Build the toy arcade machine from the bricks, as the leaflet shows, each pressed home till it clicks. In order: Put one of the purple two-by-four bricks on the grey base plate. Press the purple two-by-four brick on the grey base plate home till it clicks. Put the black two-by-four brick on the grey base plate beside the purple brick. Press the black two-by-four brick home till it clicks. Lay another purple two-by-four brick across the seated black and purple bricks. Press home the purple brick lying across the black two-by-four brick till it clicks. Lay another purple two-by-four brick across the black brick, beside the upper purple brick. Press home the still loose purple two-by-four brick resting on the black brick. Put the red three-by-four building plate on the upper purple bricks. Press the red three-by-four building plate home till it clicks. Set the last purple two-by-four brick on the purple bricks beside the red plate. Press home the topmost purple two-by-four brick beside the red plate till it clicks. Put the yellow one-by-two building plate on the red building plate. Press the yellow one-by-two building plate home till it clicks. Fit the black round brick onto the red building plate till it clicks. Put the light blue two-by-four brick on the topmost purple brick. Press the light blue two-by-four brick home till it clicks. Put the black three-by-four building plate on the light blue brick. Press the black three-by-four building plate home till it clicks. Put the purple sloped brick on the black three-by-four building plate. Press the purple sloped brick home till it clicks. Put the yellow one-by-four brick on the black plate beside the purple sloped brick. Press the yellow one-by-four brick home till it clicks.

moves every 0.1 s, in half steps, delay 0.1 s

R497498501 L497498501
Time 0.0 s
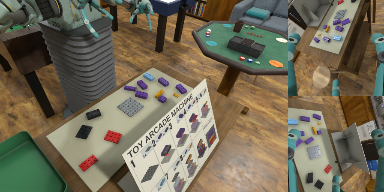C543 R470561415579559485504471405142t500418647i571541647m429541647e376557382 L506601520502551414400502499142t500582647i571459647m429459647e490614624

B504497496
B514488485
B525477471
B533470462
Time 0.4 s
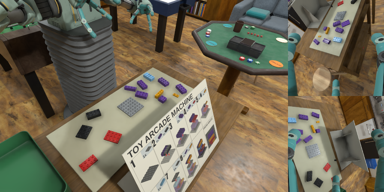C543 R467559408578559481500470405142t500418647i571541647m429541647e372557376 L508601510499550414400502503142t500582647i571459647m429459647e497614613

L499498483 B534468461
B530472466
B520482478
hold
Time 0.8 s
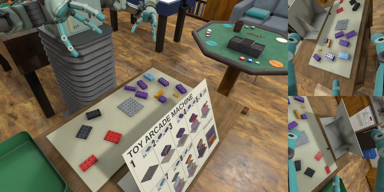C543 R460562380576560476492472404142t500418647i571541647m429541647e363557365 L510602480490552415401502512142t500582647i571459647m429459647e507614590

hold
hold
hold
hold
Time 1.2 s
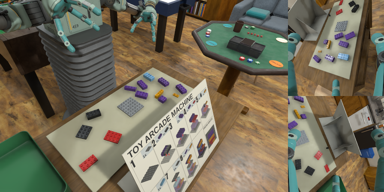C543 R459560385576559474491470405142t500418647i571541647m429541647e362557363 L510601483490550414401502513142t500582647i571459647m429459647e508614587

hold
hold
hold
hold
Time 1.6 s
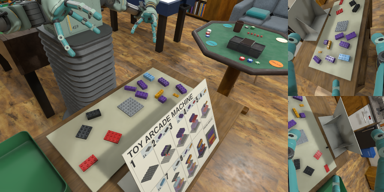C543 R459561382576559475491471405142t500418647i571541647m429541647e362557363 L510601481490551415401502513142t500582647i571459647m429459647e509614587

hold
hold
hold
hold
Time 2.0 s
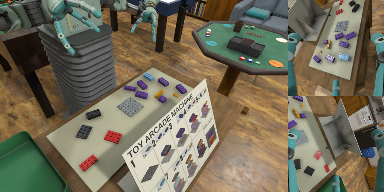C543 R459561382576559474491471405142t500418647i571541647m429541647e362557363 L510601481490551415401502513142t500582647i571459647m429459647e509614587

R497502501 L497496501
R496508502e500512500 Le509502497
R496516502e500522500 Le515504496
R496526502e503532499 Le521506494
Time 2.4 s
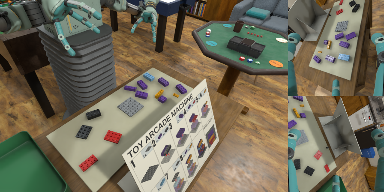C543 R459562382576559475491470405142t500418647i571541647m429541647e362559363 L510601481490551415401502513142t500582647i571459647m429459647e510614586

R497532501e503536499 L499496502e523506494
R499536502e503540499 Le524506492
R499542502e503544499 Le524508492
R499544502e503548499 Le524508492
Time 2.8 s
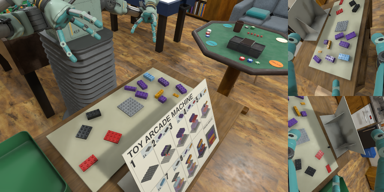C543 R459569382576559474491471405142t500418647i571541647m429541647e362565363 L510601481490551415401502513142t500582647i571459647m429459647e514616586

R497546501e503552499 Le524506492
R497546501e503552499 Le524506492
R497546501e503552499 Le523506491
R497544501e503548499 Le520508492
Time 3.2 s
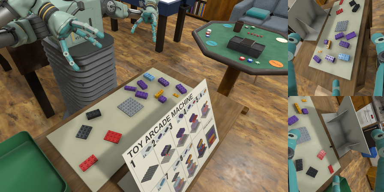C543 R459577382576559474491471405142t500418647i571541647m429541647e362572363 L510601481490551415401502513142t500582647i571459647m429459647e517616585

R497542501e503546499 Le518508491
R498538503e503540499 Le516508491
R498532503e502534501 Le513508492
R499524502e504526501
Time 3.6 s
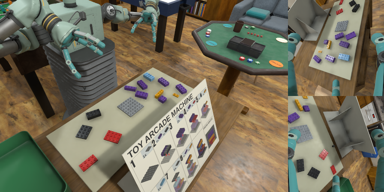C543 R459585383576559474491470405142t500418647i571541647m429541647e362581363 L510601481490551415401502513142t500582647i571459647m429459647e520618583

R497516501e503522499 L497500501
Re501514498
R497502501
hold
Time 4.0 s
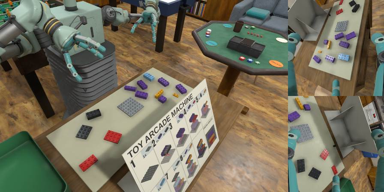C543 R459587382576559475491471405142t500418647i571541647m429541647e362584363 L510601481490551415401502513142t500582647i571459647m429459647e521618583

hold
R496506499507510497500t500502500i499499500m501499500 L496510485510496507500t500498500i498501500m502501500
R492514497513520492500t500510500i492495500m508495500 L494522465519492515500t500490500i491505500m509505500
R489522495519530489500t500512500i490494500m510494500 L492532447526488522500t500488500i490506500m510506500
R487526491522536486500t500510500i491495500m509495500 L490536438529488524500t500490500i490506500m510506500
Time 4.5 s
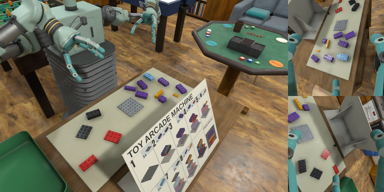C543 R458589382576559472484475405134t500425647i565537647m435537647e362585363 L510604478490556418401496510134t500575647i565463647m435463647e526616576

R487526491523538487500t500507499i491495499m509495499 L493538435531486525500t500493500i491505500m509505500
R487526494523538487500t500506500i491495500m509495500 L493538435533486527500t500494500i490506500m510506500
R487524494523536487500t500505500i490495500m510495500 L491540437533486527500t500495500i490506500m510506500
R487526494523536487500t500506500i490494500m510494500 L490540436533486527500t500494500i491505500m509505500
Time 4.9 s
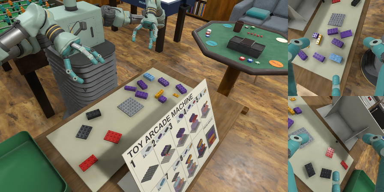C543 R457593380574557464463489408112t500435647i555532647m445532647e362586362 L509610468486567427402481501111t500566647i554469647m446469647e532615562

R487526494523536487500t500507500i496498500m504498500 L490540436531486525500t500493500i496502500m504502500
R489526495523538487500t500508500i496498500m504498500 L493540435532486524500t500492500i497502500m503502500
R489524495523538487500t500505500i499500500m501500500 L493542435534486525500i500500499m500500499
R489524495523536487500t500499500i494496500m506496500 L493542435533486527500t500501500i494503500m506503500
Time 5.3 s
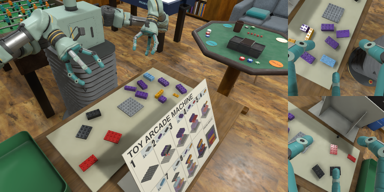C543 R455598379569557456443506418095t500443647i547527647m453527647e364588362 L507618456480578440407466488094t500557647i547473647m453473647e536615545

R488524492523536487500t500499500i499499500m501499500 L493542435533486527500t500500499i499501500m501501500
R488526492523536487500t500504500 L493540435531486525500t500501499
R489526495523538487500i496498500m504498500 L493540435531486525500t500495500i496502500m504502500
R489526495523538487500t500503500i501500500m499500500 L494542436531486525500t500496500i501499500m499499500
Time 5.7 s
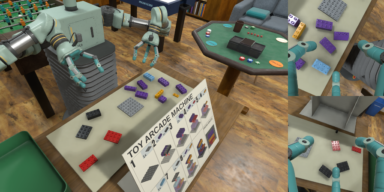C543 R452604377563559449426524437088t500446647i544526647m456526647e367589361 L506627444469585457416454470089t500556646i544475647m456475647e536615525

R489524495523538487500t500501500e513496499 L494542441531486525500i497501500m503501500e483514414
R490524493523536487500e506486502 L493540445528488523500t500499500i502499500m498499500e483512424
R490522493523536487500e502478504 L494540458521492516500e484516444
R489524495523536487500e502478504 L496536473
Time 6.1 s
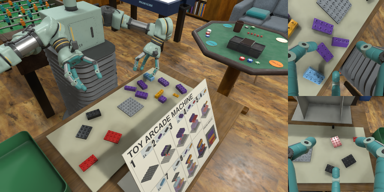C543 R451608375556562445418536457087t500448647i545525647m455525647e368588361 L505634434460586469426449456085t500552646i543475647m457475647e534617514

R489524495523538487500e506484502 L499524487
R489524495523538487500e506486502 L498512496
R490522493523538487500e506486502
R490524493523536487500e504494501
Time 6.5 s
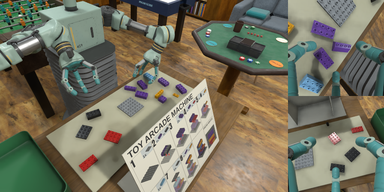C543 R449614374547566442414549485088t500448647i545525647m455525647e369584362 L505639430457586472428449453087t500552646i544474647m456474647e533619510

R490524493523536487500e507500500
R490524493523536487500e504498501
R490524493523538487500
R490522493523538487500
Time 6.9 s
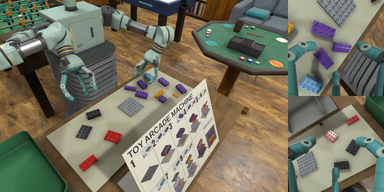C543 R447618372540571442418556512088t500448647i545525647m455525647e369583362 L505639430457586472428449453087t500552646i544474647m456474647e533619510

R488524492523538487500e499508497
R488524492523536487500e497510498
R488524492523536487500e497514498
R488524492523536487500
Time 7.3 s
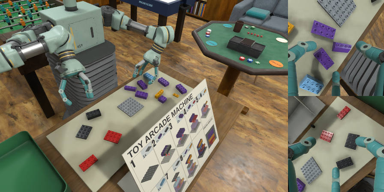C543 R445623370534576444427559535088t500448647i545525647m455525647e369584362 L505639430457586472428449453087t500552646i544474647m456474647e533619510

R488524492523538487500
R491524492523538487500
R490522493523536487500
R490522493522534488500
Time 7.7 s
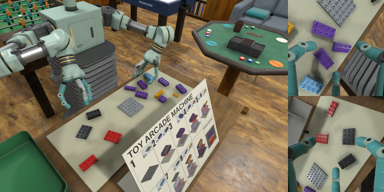C543 R443627369528581448442557559088t500448647i545525647m455525647e369588361 L505639430457586472428449453087t500552646i544474647m456474647e533619511

R490518493517528489500
R493512496513520492500
R496506499508512496500
hold
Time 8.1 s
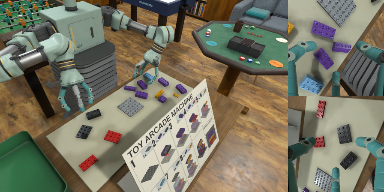C543 R442631367524585453458552574088t500448647i545525647m455525647e367592361 L505639430457586472428449453087t500552646i544474647m456474647e533619511

hold
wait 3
R499496504 L499496504
R499494504 L499494504
hold
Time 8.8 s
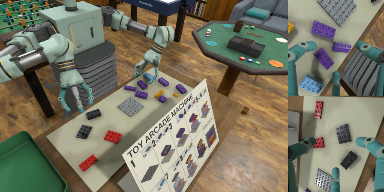C543 R441632367524586454460551576088t500448647i545525647m455525647e367593361 L505639430457586472428449453087t500552646i544474647m456474647e533619511

hold
hold
L491522513
L485548523
L483566525
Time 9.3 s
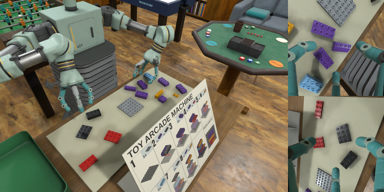C543 R441632368524586454460551576088t500448647i545525647m455525647e367592361 L504640431457586472428449453087t500552646i544474647m456474647e533619511

L487562520499498502500t500496500i496502500m504502500
L492548512t500495500
L496534507t500495500i496502500m504503500
L498518503t500495500i496503500m504503500
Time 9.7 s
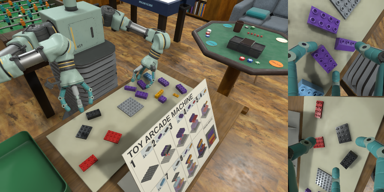C543 R441632368524586454460551576088t500448647i545525647m455525647e367592361 L502652434457585471429448452080t500548646i541476647m459476647e532628516

L498512503t500497500i496502500m504502500
L499504502t500495499i493504499m506503499
Lt500499500i498501500m502501500
Li499500500m501500500
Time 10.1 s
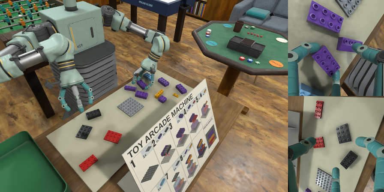C543 R441632368524586454460551576088t500448647i545525647m455525647e367592361 L502654434457586471429448452071t500543646i538479646m462479646e532629517

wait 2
L499492502
L499482502i498499500m502499500
L497454498500498500500
L494428487500494500500
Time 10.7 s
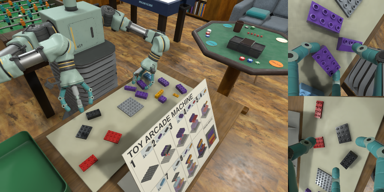C543 R441632368524586454460551576088t500448647i545525647m455525647e367592361 L502652434457586471429448452072t500544646i539478647m461478647e532627516

L483430453500486500500m502500500e494468441
L473452417500480500500m503500500e480482415
L465482390500476500500
L462498379500476500500i497500500
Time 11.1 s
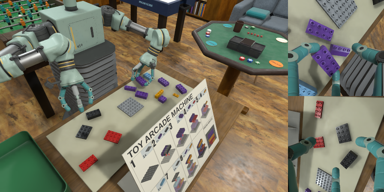C543 R441631368524586454460551576088t500448647i545525647m455525647e367592361 L500643427459586468432448447072t500544646i539478647m461478647e531623508

L462506379500476500500
L465508383498476499500m503501499
L470514404498480499500i497501499
L477518430
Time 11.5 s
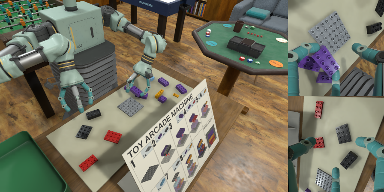C543 R441632367524586454460551576088t500448647i545525647m455525647e367592361 L493644403464586463442449437072t500544646i539477647m462478647e522622487

L487518462498494499500
L496512485e486514486
L500506500i496501500m504501500
hold
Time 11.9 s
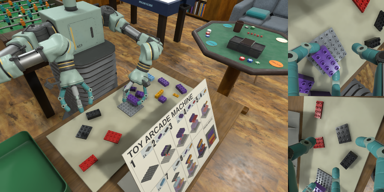C543 R441632367524586454460551576088t500448647i545525647m455525647e367592361 L491647395466586461444449435072t500544646i538478646m462478646e519624483

hold
hold
L499510502
L497520501i496502500
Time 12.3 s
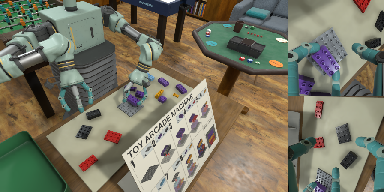C543 R441632367524586454460551576088t500448647i545525647m455525647e367592361 L491647395466586461444448435072t500544646i538478647m462478647e519624483

L497524501
L499516502
L501510503
L501506503m504502500
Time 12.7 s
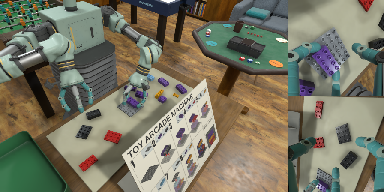C543 R441632367524586455460551576088t500448647i545525647m455525647e367592361 L491651395466586461444448435071t500544646i538479647m462478647e518626483

Li495500499
hold
hold
L501500503m505499499
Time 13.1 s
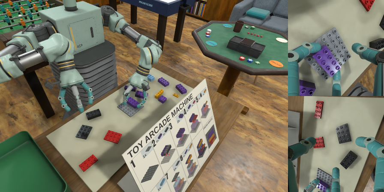C543 R441632367524586454460551576088t500448647i545525647m455525647e367592361 L491652395466586461444448435070t500544646i538480646m462480646e518627483

L502500504i496498500m505499500
hold
Lm505498500
L502500504i496498500m506498500
hold
Li496498500m506498499
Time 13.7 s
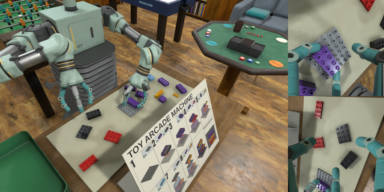C543 R441632367524586454460551576088t500448647i545525647m455525647e367592361 L492652395466586461444448435071t500544646i538479647m462479647e519627484

Lt500503500i499496500m503496499
Lt500508500i505493500m497493499
L499498502i506493500m496493500
Li506494500m495494500
Li504498500m495499500
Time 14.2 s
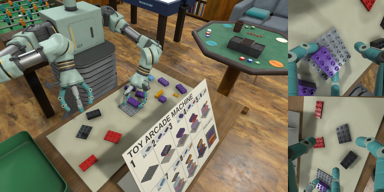C543 R441632367524586454460551576088t500448647i545525647m455525647e367592361 L492652395466586461444448435084t500551646i542473647m459473646e519627484

Li503499500m496501500
Lm498502500
Li501501500
L501496503i500502500
L499482502505500496500
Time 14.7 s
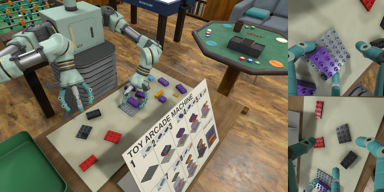C543 R441632368524586454460551576088t500448647i545525647m455525647e367592361 L492652395466586461444448435088t500552646i546472647m455474646e519627484

L499466502513500492500
L491456503522502486500
L482456509528502483500
L470468516532502480500
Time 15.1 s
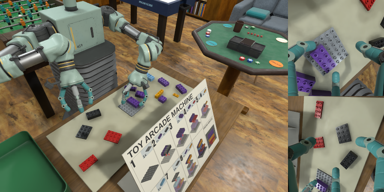C543 R441632367524586454460551576088t500448647i545525647m455525647e367592361 L491647395471590469441457431088t500552646i545474647m455474646e518620480

L464480522535502480500
L462492525535502480500
L462498525533502479500
L471508519528502483500
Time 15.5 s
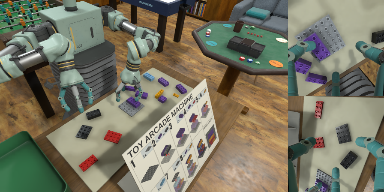C543 R441632367524586454460551576088t500448647i545525647m455525647e367592361 L484644400484598491436483425088t500552646i545474647m455474646e513604471

L480518513522502486500
L490524508514502493500
L497524505e486518488
L497528505e493528496
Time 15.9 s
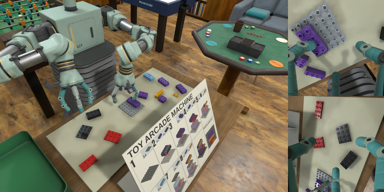C543 R441632367524586454460551576088t500448647i545525647m455525647e367592361 L482648401490599502435495424088t500552646i545474647m455474646e509602467

L492532504
L489540505500500500500
L489548505
L491544503
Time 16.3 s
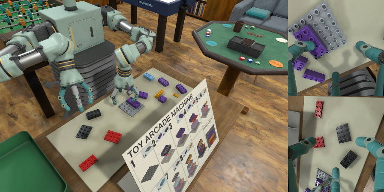C543 R441631368524586454460551576088t500448647i545525647m455525647e367592361 L481651401493600500435495424089t500552646i546472644m455474646e508604466

Li498503503
L494538506i497504505
Li497505506
hold
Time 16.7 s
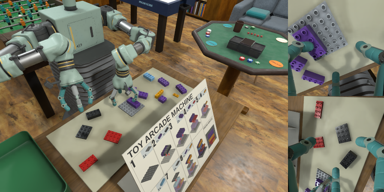C543 R441631368524586454460551576088t500448647i545525647m455525647e367593361 L481651401496600499435497424090t500552646i547471643m455474646e508605466

R503500502 L496534507i496506507
R513520513 L498522506
R524542525 L504506505i496507506
R530554532e539518495 L507494504i496507505
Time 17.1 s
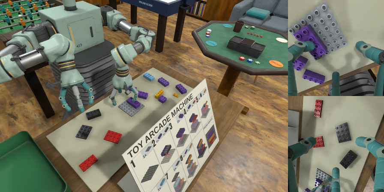C543 R443635370524586454460551576088t500448647i545526647m455525647e370594361 L481650401496600500435498424088t500552646i546472647m455474646e508604466

R526548529e534508496 L508480506
R514528522499500497500 L514462512502500511500
L523446523499496509500
R499498509 L539448535492484504500i501498498
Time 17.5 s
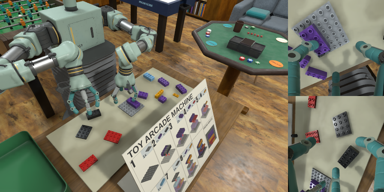C543 R446642373524586454460552576088t500448647i545526647m455525647e374595361 L484645402491600501435495424085t500552646i543478650m455474646e510600468

L548468544489472502500t500497500i505494497m503502500
Re500502500 L556486546486464500500t500488500i498499497m510506500e555528562
L556494546484460499500t500488500i492504498m510506500e550538562
L556496546482458498500t500488500i491505499m510506500
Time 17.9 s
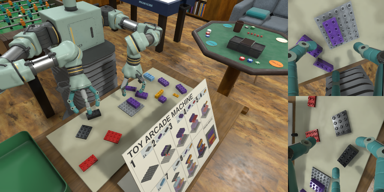C543 R446641373525586454460552576088t500448647i545526647m455525647e375595361 L493642409491599492451489414072t500542647i541477647m462478646e519603478

L554494545482458498500t500495500i489506500m509505500
L553496547483460496500t500495500i495503500m504503500
L553496547485460497500i495502500m503502500
L554496545485458497500m502501500e534516568
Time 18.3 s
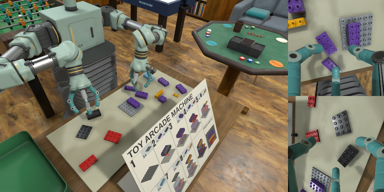C543 R446641373525586454461552576088t500448647i545526647m455525647e374595361 L503641417497598480474480406055t500535647i532482647m469482646e527608491

L554498545484458499500t500496499i493504498m506504499e531516569
L554496545482460498500t500499500i498501500m501501500e531508573
L554496545482460498500i499501500e527504571
L554496545482458498500
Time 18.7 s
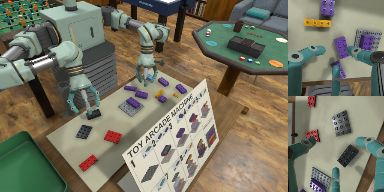C543 R446641373525586455461552576088t500448647i545526647m455525647e374595361 L511641423504596471495471404048t500533646i528483646m473484646e531610500

L554496545482458498500
L554496545482458498500e516508566
L554496545485460497500e515504565
L552496544485460497500e513504564
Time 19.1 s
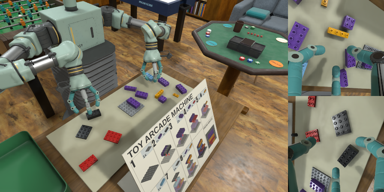C543 R446641373525586454461552576088t500448647i545526647m455525647e374595361 L522640432515591462521460411050t500533647i529483646m472484646e535611516

L552498544485460497500e509506559
R499498502 L552496544482458498500e508502560
L552496544482458498500e506496559
L551498543483460496500e506490559
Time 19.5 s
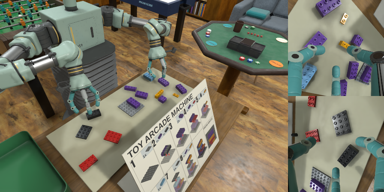C543 R446641373525586454461552576088t500448647i545526647m455525647e374595361 L532640439526587458542451423050t500533647i529483646m472484646e537611527

L550500540485464497500
L542508535489474498500
L531516525
L518516517
